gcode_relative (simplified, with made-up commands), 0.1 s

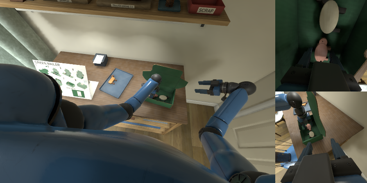R 590 -246 228, 20 75 -63, 97 -24 3, 64. L 545 46 19, 0 0 -100, -100 -3 0, 60. Base. Camera 93 22 833, 46 16 -87, 33 -94 0

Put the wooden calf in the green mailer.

T2 G91 G1 X0.1 Y0.6 Z19.6 A0.0 B0.0 C0.5 S60.3
